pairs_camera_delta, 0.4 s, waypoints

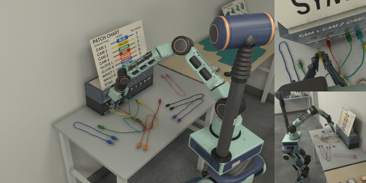R -143 99 1764, -26 64 72, 68 -41 61, 14. Base. Camera 1149, 0 -82 -57

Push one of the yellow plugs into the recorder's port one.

position x=-11 y=+3 z=+15 rotation rx=+0.3 ry=-0.3 rz=+0.5 grip=-14 | base forward=+0 left=+0 turn_left=+0.0
